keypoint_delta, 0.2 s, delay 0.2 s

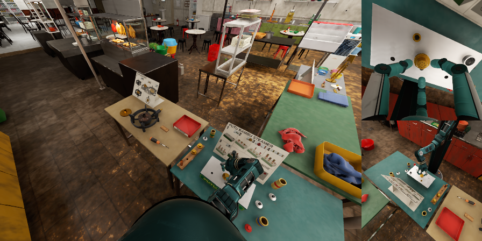R 312 814 299, 0 100 0, 67 0 -74, 46, tips 0 -32 153, 27 16 152, -27 16 153. Base. Camera 971, 0 72 69, 100 0 0

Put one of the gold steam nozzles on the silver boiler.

R500503499503501497497500504t500502500i499499500m501499500 B500500500
